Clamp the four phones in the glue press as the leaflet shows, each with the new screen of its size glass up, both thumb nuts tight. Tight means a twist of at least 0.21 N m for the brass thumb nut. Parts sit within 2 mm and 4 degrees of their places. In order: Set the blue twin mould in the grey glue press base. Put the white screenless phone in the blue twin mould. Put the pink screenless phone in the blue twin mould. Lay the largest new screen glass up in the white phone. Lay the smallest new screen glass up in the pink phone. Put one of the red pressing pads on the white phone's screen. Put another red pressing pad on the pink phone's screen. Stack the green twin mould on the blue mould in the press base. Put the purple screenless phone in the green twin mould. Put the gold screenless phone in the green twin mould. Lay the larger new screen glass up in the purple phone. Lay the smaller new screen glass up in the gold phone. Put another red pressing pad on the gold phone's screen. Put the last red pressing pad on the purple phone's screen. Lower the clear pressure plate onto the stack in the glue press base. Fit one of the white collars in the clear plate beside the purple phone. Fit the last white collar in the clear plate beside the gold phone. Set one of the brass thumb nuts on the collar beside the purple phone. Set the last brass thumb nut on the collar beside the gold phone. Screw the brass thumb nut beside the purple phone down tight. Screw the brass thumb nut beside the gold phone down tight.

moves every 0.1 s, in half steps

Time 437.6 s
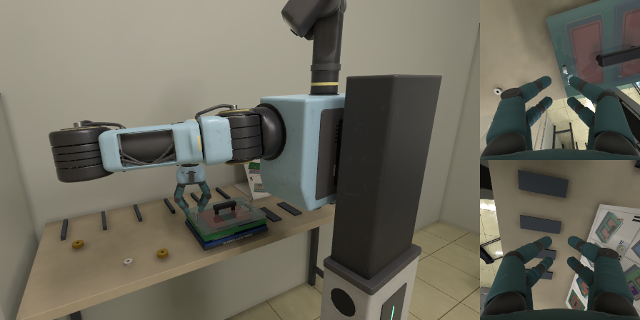C515 R540582501500600500436500577022t518481631i519519631m481519631r481481631e615524517 L462584434501600500597499526024t519520631i519480631m481480631r481520631e434524363

L400546421500482502500
L402546419500480502500
L404546417500480502500
L404544417498482502500
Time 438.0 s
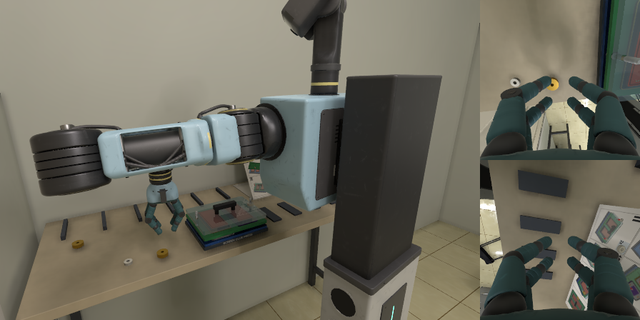C515 R540582501500600500436500577022t518481631i519519631m481519631r481481631e615524517 L447591422501600500593499536024t519520631i519480631m481480631r481520631e441522345

L406544418498482502500
L410542420500482502500
L424536430500484502500
L441526446500488502500e517500478
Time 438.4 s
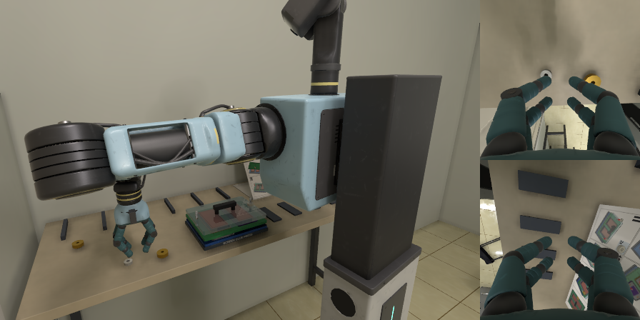C515 R540582501500600500436500577022t518481631i519519631m481519631r481481631e615524517 L428600407501600500588499547024t519520631i519480631m481480631r481520631e447519337

L465516467
hold
hold
hold
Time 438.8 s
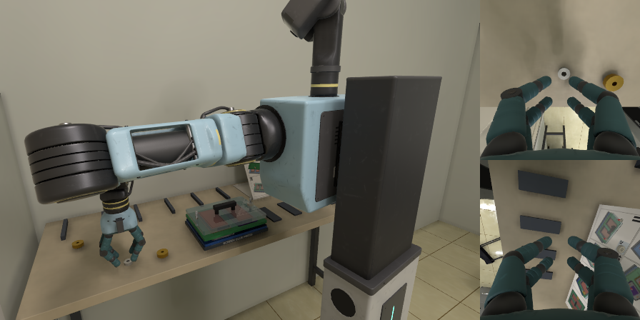C515 R540582501500600500436500577022t518481631i519519631m481519631r481481631e615525517 L424602403500600500587499549024t519520631i519480631m481480631r481520631e448520336

hold
hold
hold
L504498502
hold
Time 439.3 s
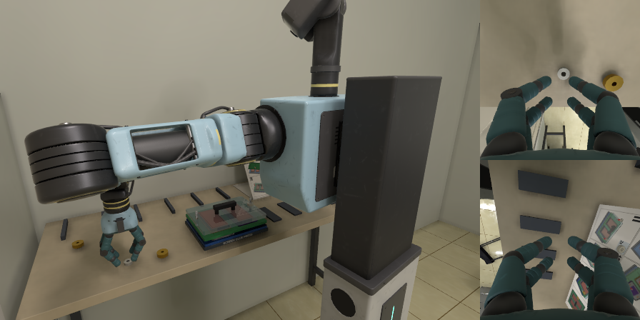C515 R540582501500600500436500577022t518481631i519519631m481519631r481481631e615525517 L424602403500600500587500549024t519520631i519480631m481480631r481520631e448520336

L504498502
hold
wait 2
L506512502
L510526504
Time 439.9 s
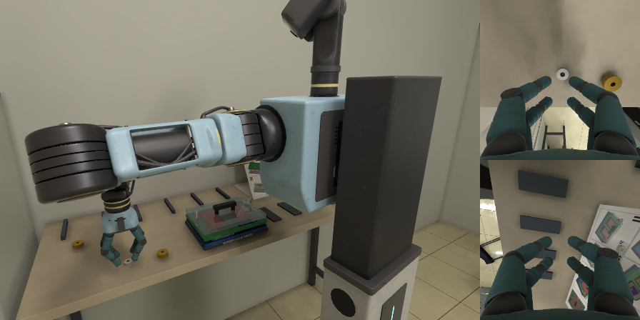C515 R540582501500600500436500577022t518481631i519519631m481519631r481481631e615525517 L424602404500600500587500549024t519520631i519480631m481480631r481520631e448520336

L510538504
L506538502
L504526500
hold
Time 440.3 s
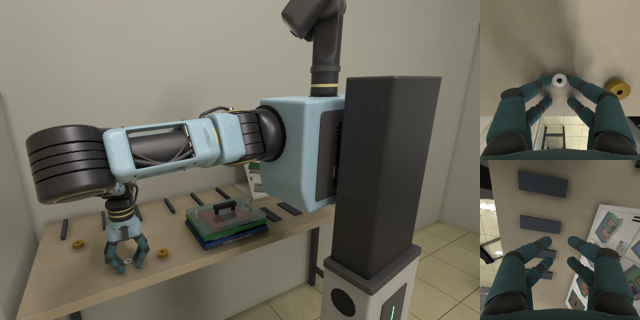C515 R540582501500600500436500577022t518481631i519519631m481519631r481481631e615525517 L425609404500600500587500549024t519520631i519480631m481480631r481520631e446521338

hold
Lt500496500i500505500m500505500r500495500
hold
Lt500496500
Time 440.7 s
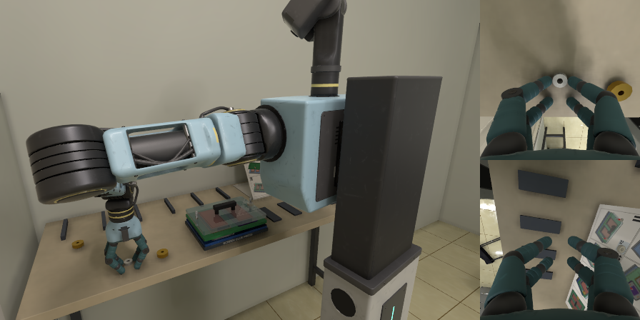C515 R540582501500600500436500577022t518481631i519519631m481519631r481481631e615525517 L425609404500600500587500549020t519518631i519481631m481482631r481517631e446521338

Lt500496500i500506500m500505500r500495500
Lt500501500i500503500m500505500r500495500
Lt500501500i500501500m500505500
Lm500505500r500495500
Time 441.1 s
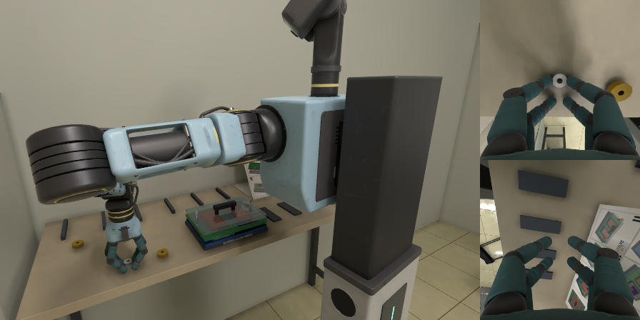C515 R540582501500600500436500577022t518481631i519519631m481519631r481481631e615525517 L425609404499600500587501549019t519517631i519482632m481488631r481512631e446521338

Lm500505500r500495500
Lm500505500
Lm500505500r500495500
Lt500498500i500504499m500503499r500498499
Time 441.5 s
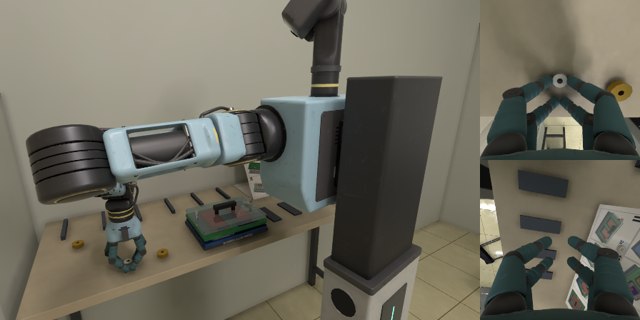C515 R540582501500600500436500577022t518481631i519519631m481519631r481481631e615525517 L425609404500600500587500549019t519517631i519482631m481493631r481507631e446521338

Lt500495498i500509497m500506497r500494497
hold
hold
Lt500496499
hold
hold
L502500500
hold
L502498500
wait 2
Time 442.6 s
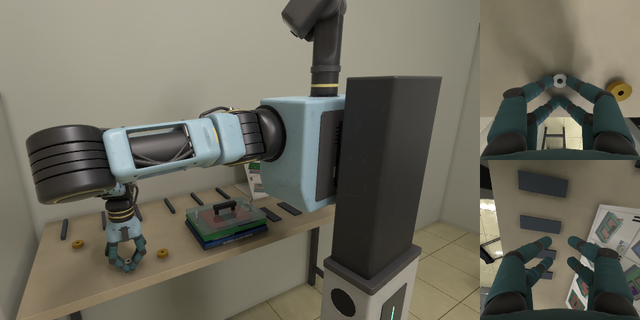C515 R540582501500600500436500577022t518481631i519519631m481519631r481481631e615525517 L425609404500600500587500549016t519516631i519484631m481494630r481506630e446521338

L512482506
L522466517
L541448533
L559442546
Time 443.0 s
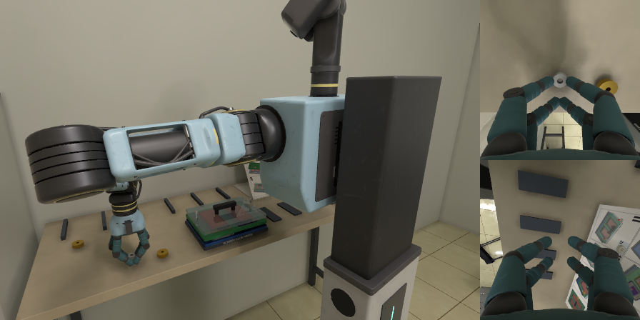C515 R540582501500600500436500577022t518481631i519519631m481519631r481481631e615525517 L428604407500600500587500549016t519516631i519484631m481494630r481506630e446520338

L573438558
L580438564
L584440568
L584442566e462506559
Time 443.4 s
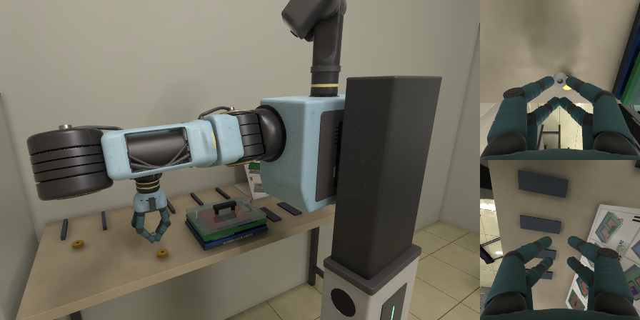C515 R540582501500600500436500577022t518481631i519519631m481519631r481481631e615525517 L441593418499600500587500549016t519516631i519484631m481494630r481506630e443522343

L586446568e456506571
L586450570e456500585
L586464570e459504599
L584476568
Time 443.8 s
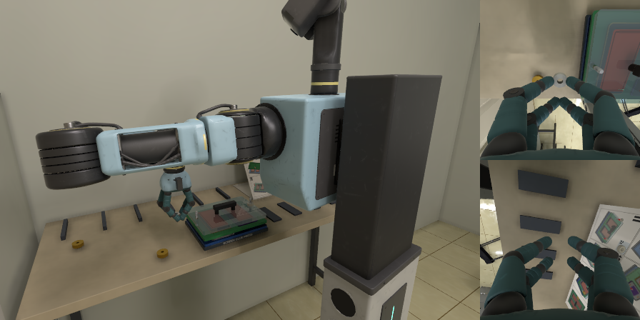C515 R540582501500600500436500577022t518481631i519519631m481519631r481481631e615524517 L456585430499600500587500549016t519516631i519484631m481494630r481506630e436522357

L575492558
L559500544
L537504525
hold
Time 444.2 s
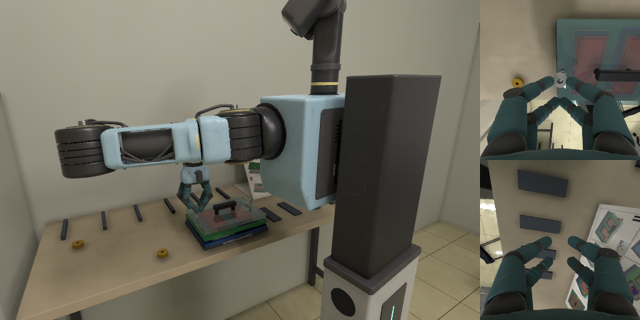C515 R540582501500600500436500577022t518481631i519519631m481519631r481481631e615524517 L467584439500600500587501549016t519516631i519484631m481494630r481506630e432524371

hold
hold
hold
hold
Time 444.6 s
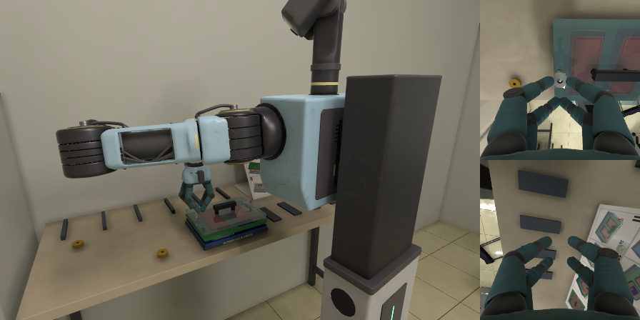C515 R540582501500600500436500577022t518481631i519519631m481519631r481481631e615524517 L467584439500600500587500549016t519516631i519484631m481494630r481506630e432524371

hold
L500500498
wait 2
L500502498
L500506498
L500510498
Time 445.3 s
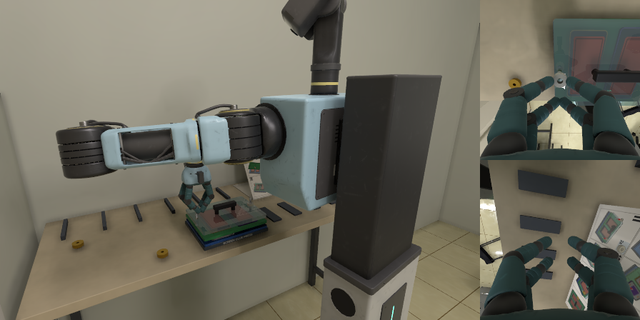C515 R540582501500600500436500577022t518481631i519519631m481519631r481481631e615524517 L467585439500600500587500549016t519516631i519484631m481494630r481506630e432524371

L500510498
L500510498
L500508498
L502508498
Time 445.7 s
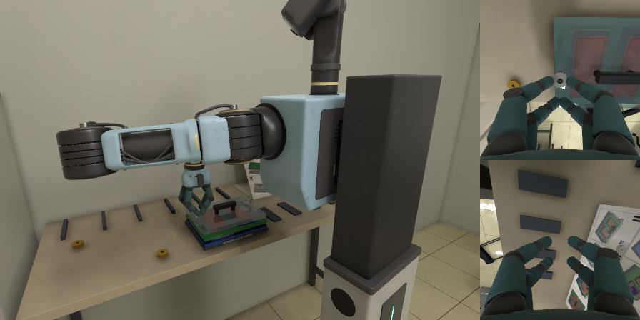C515 R540582501500600500436500577022t518481631i519519631m481519631r481481631e615524517 L467587439500600500587500549016t519516631i519484631m481494630r481506630e432525371

L502506498
L502506498
L502506500
hold
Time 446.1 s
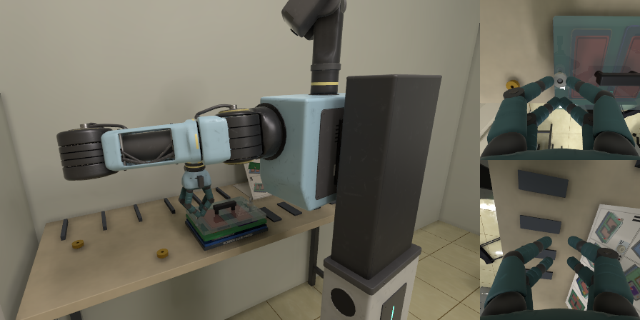C515 R540582501500600500436500577022t518481631i519519631m481519631r481481631e615524517 L467588439500600500587500549016t519516631i519484631m481494630r481506630e432525371

hold
L500500498
hold
hold
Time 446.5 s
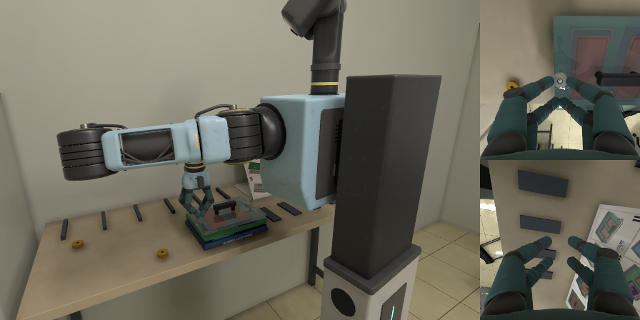C515 R540582501500600500436500577022t518481631i519519631m481519631r481481631e615524517 L467588439500600500587500549016t519516631i519484631m481494630r481506630e432525371

L502506498t500494498i500508498m500507497r500493497
L502512498t500493498i500511497m500510496r500491496
L502520498m500510495
L500522498i500512496r500490495
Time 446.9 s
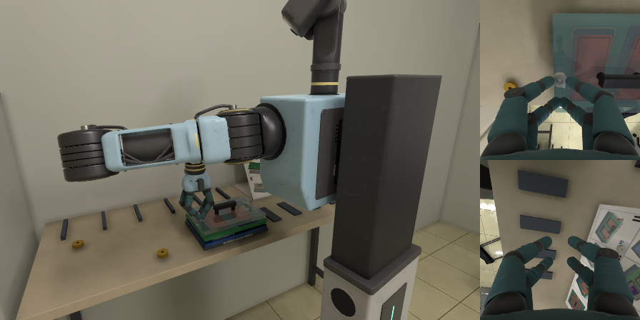C515 R540582501500600500436500577022t518481631i519519631m481519631r481481631e615524517 L467591439500600500587500549015t519515631i519484631m481494630r481506630e432526371

L500522498
L502518498t500495498i500508497m500507497r500493497
L504512500t500502501i500501500m500502499r500498499
Lt500505502i500497501m500499500r500501500
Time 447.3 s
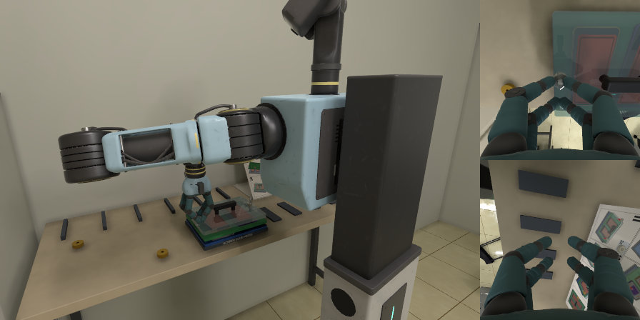C515 R541582501500600500436500577022t518481631i519519631m481519631r481481631e615524517 L467593439500600501587500549010t519511629i519485631m481493630r481506630e432527371

Lt500508502i500495500m500497500r500503500
Lt500511502i500494500m500495500r500505500
Lt500515503i500492500m500488500r500513500
L500506498t500515503i500497500m500488501
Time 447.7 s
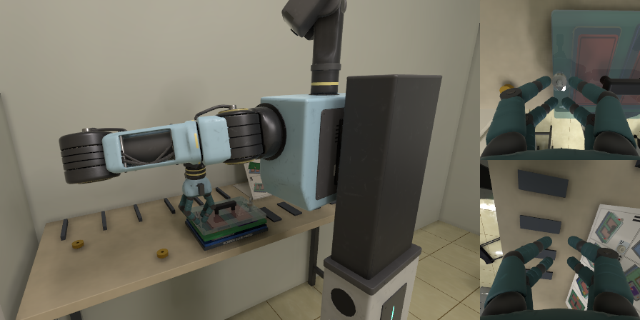C515 R540582501500600500436500577022t518481631i519519631m481519631r481481631e615524517 L467594439500600500587500549024t518520630i519479631m481489630r481511630e432527372

Lt500504501m500489501r500511501
Lt500502501r500508501
Lt500499501i500501500r500503501
Lt500498499i500505498m500504498r500496499
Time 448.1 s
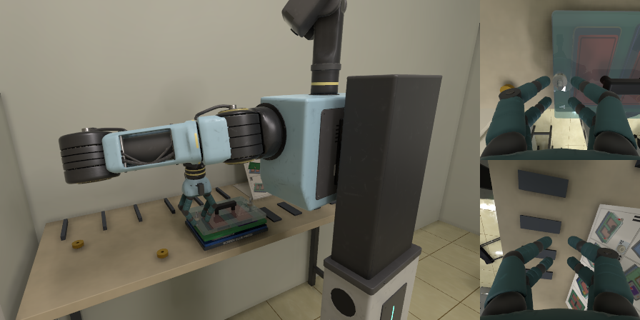C515 R541582501500600500436500577022t518481631i519519631m481519631r481481631e615524517 L467594439500600500587500549028t519523631i519478631m481479631r481521631e432527371

Lt500494498i500510497m500510497r500490497
L502500498t500494498i500511497m500511497r500489497
L502496498
L502490498t500503502i500494502m500493502r500507502
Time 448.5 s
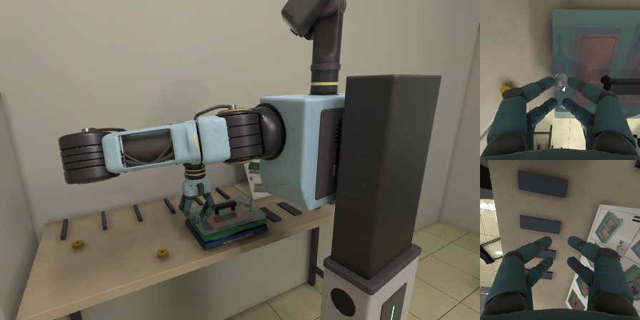C515 R540582501500600500436500577022t518481631i519519631m481519631r481481631e615524517 L467594439500600500587500549017t519518629i519485629m481488628r481511628e432527371

L502474498i500492502
L502458498i500492502
L496448498i500497501
L486448498t500499500i500501500m500500501r500500501
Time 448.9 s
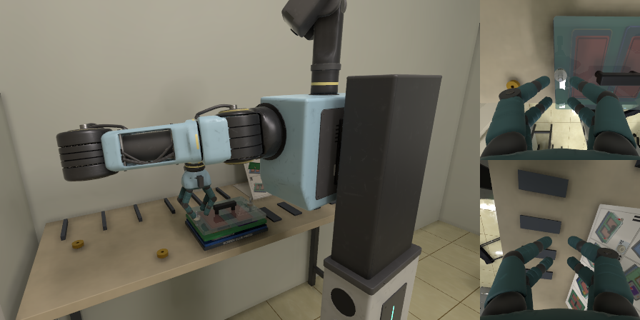C515 R541582501500600500436500577022t518481631i519519631m481519631r481481631e615524517 L467587439500600500587500549028t519521631i519478631m481480631r481520631e432525371

L464460495t500495499i500507498m500506499r500494499
L438478492t500499500i500501500m500501500r500499500
L410500488t500499500i500501500
L390514485
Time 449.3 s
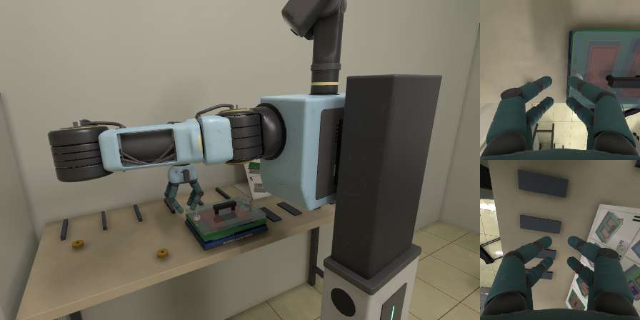C515 R540582501500600500436500577022t518481631i519519631m481519631r481481631e615524517 L455583437501600500587499549022t519519631i519481631m481482631r481518631e433523365

L380524483
L376526481
L374528481
L374526481
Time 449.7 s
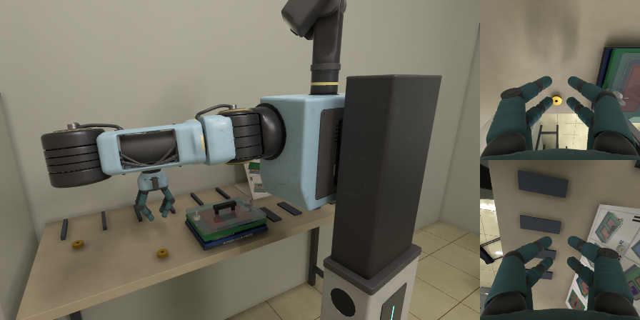C515 R540582501500600500436500577022t518481631i519519631m481519631r481481631e615524517 L436588435501600500587499549022t519519631i519480631m481481631r481519631e435523359

L374526483
L376528483
L376528483e494502518
L374528483e491502528
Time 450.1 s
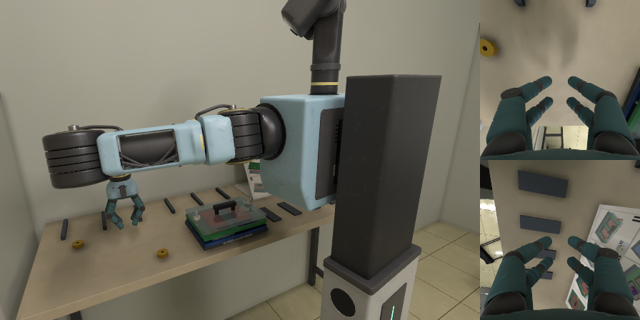C515 R540582501500600500436500577022t518481631i519519631m481519631r481481631e615524517 L414593432502600500587499549022t519519631i519480631m481481631r481519631e435524360

L374526485
L374526485
L378526483
L384526483
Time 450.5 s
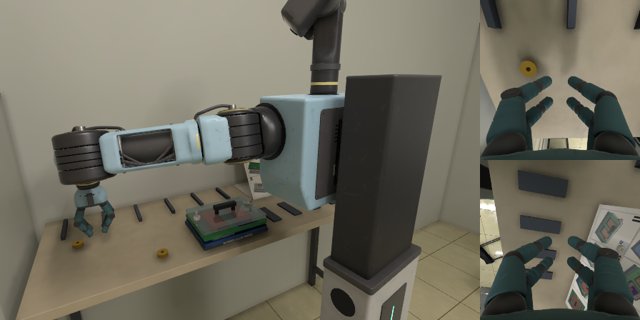C515 R540582501500600500436500577022t518481631i519519631m481519631r481481631e615524517 L389598429502600500587498549022t519519631i519480631m481481631r481519631e433525367

L400522485
L422516490
L454510495
hold
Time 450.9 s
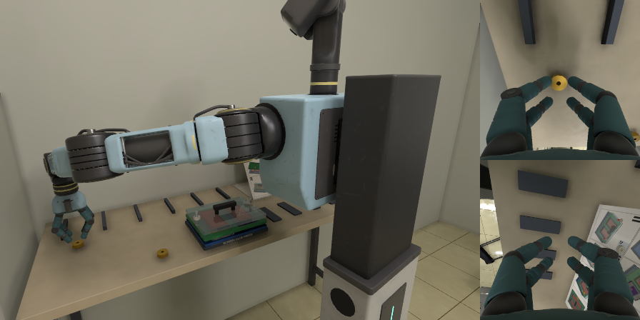C515 R540582501500600500436500577022t518481631i519519631m481519631r481481631e615524517 L377601428501600500587499549022t519519631i519480631m481481631r481519631e432528377

hold
L502498500
hold
L502500500
L502514502
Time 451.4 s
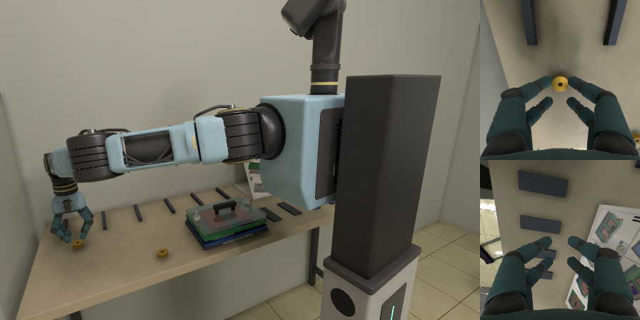C515 R540582501500600500436500577022t518481631i519519631m481519631r481481631e615524517 L376601428500600500587500549022t519519631i519480631m481481631r481519631e432528377

L502528502
L502536502
L502536500
L502524498
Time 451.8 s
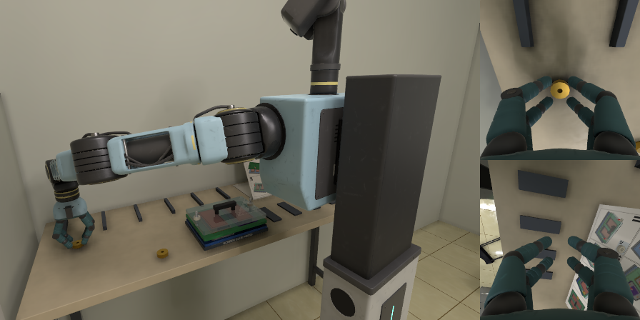C515 R540582501500600500436500577022t518481631i519519631m481519631r481481631e615524517 L376607428500600500587500549022t519519631i519480631m481481631r481519631e432531380

hold
hold
Lt500495500i500505500m500505500r500496500
hold
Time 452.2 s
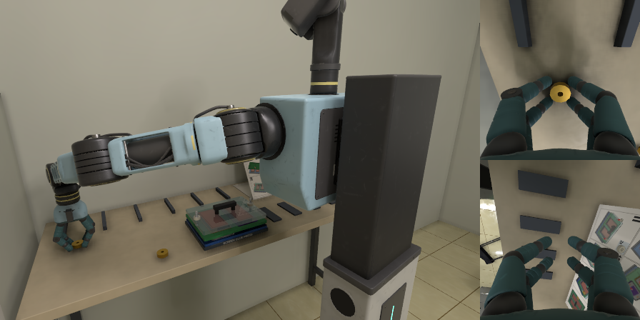C515 R540582501500600500436500577022t518481631i519519631m481519631r481481631e615524517 L376608428500600500587500549021t519518631i519481631m481482631r481518631e432531380

Lt500495500i500505500r500496500
Lt500495500i500505500m500505500r500496500
Lt500495500i500505500m500505500r500495500
Lt500495500i500505500m500505500
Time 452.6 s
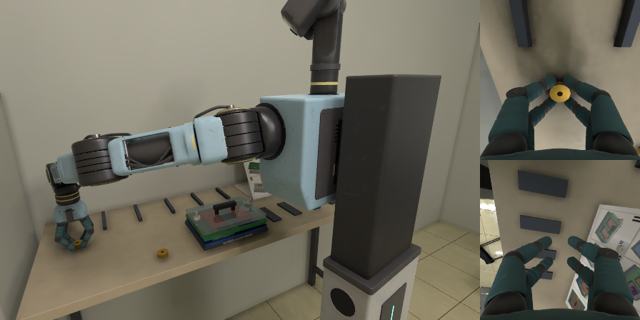C515 R540582501500600500436500577022t518481631i519519631m481519631r481481631e615524517 L376608428500600500587500549008t519512631i519487631m481487631r481514631e432531380

Lt500494500i500500499m500499500r500501500
Lt500497498i500505498m500504498r500495498
Lt500495497i500510496m500510496r500490496
Lt500497497i500510496m500510496
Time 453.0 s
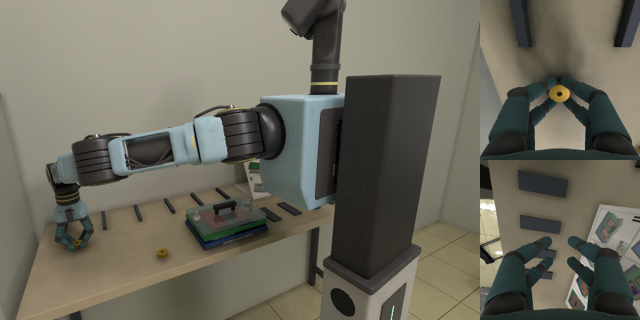C515 R540582501500600500436500577022t518481631i519519631m481519631r481481631e615524517 L376608428500600500587500549004t519508631i519489631m481488631r481513631e432531380

Li500507497r500492497
Lt500497499i500505498
Li500505498
Lr500493497
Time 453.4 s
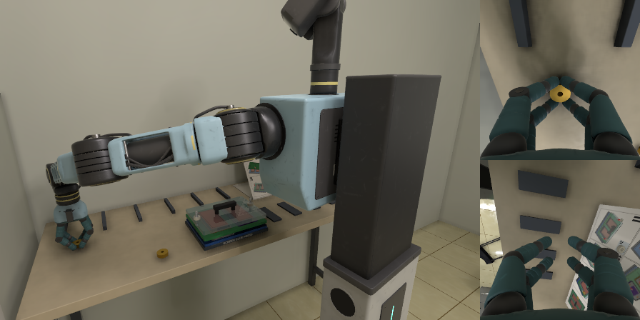C515 R540582501500600500436500577022t518481631i519519631m481519631r481481631e615524517 L376608428500600500587500549000t519508630i519492630m481491630r481511630e432531380

Li500506498
Lm500507497r500492497
Lt499496498
hold
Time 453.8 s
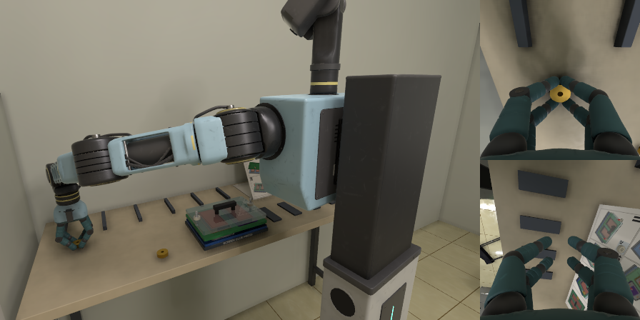C515 R540582501500600500436500577022t518481631i519519631m481519631r481481631e615524517 L376608428500600500587500549000t519508630i519492630m481491630r481511630e432531380

Li500507497m500508497
Lr500492497
hold
hold
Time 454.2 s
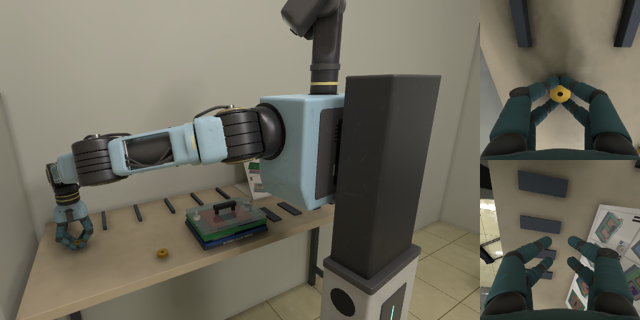C515 R540582501500600500436500577022t518481631i519519631m481519631r481481631e615524517 L376608428500600500587500549000t519507630i519492630m481491630r481510630e432531380

hold
Li500508497r500492497
L504496500t499495498m500509496
Lr500491496
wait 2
L520482505
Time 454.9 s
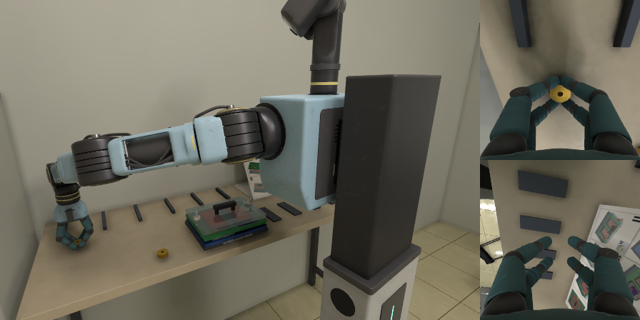C515 R540582501500600500436500577022t518481631i519519631m481519631r481481631e615524517 L376608428500600500587500549000t519507630i519492630m481492630r481510630e432531380

L540468511
L574458520
L599458527
L619462533
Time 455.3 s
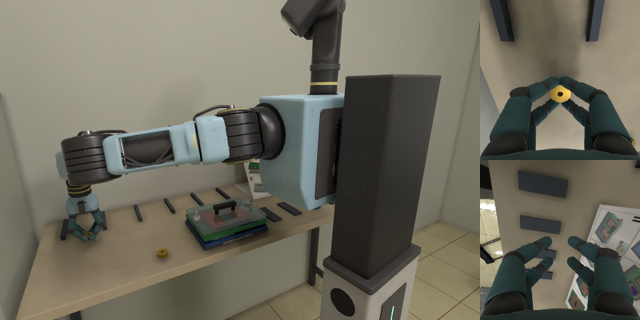C515 R540582501500600500436500577022t518481631i519519631m481519631r481481631e615524517 L384603430500600500587500549000t519507630i519492630m481492630r481510630e432528372

L627466535
L629468537
L629468537e500486490
L629470537
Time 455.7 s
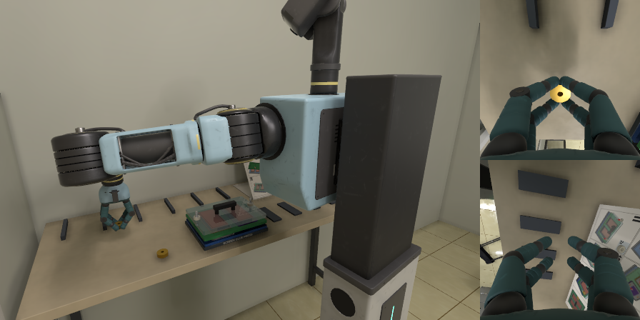C515 R540582501500600500436500577022t518481631i519519631m481519631r481481631e615524517 L408597437499600500587501549000t519507630i519492630m481492630r481510630e433526366

L631470537
L631470537
L629468537
L629468537
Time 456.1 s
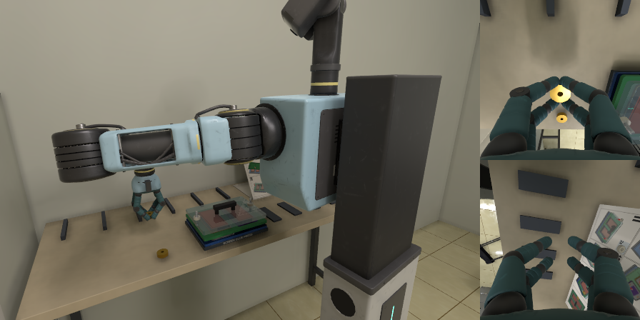C515 R540582501500600500436500577022t518481631i519519631m481519631r481481631e615524517 L430592444499600500587501549000t519507630i519492630m481492630r481510630e432525368

L629470537
L631470537
L631470537e494498570
L631472537e498492584
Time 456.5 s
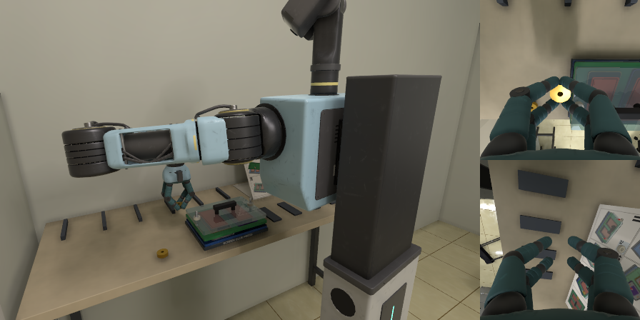C515 R540582501500600500436500577022t518481631i519519631m481519631r481481631e615524517 L452587451499600500587501549000t519507630i519492630m481492630r481510630e431525377

L631476537e502498590
L629480537e507498598
L631484537e515506604
L631490537e527506615
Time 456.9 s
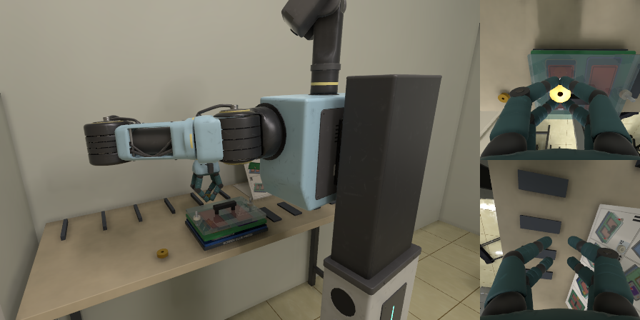C515 R540582501500600500436500577022t518481631i519519631m481519631r481481631e615524517 L475583457499600500587501549000t519507630i519492630m481492630r481510630e432524394

L631494537
L629500537
L625502535
L607504529
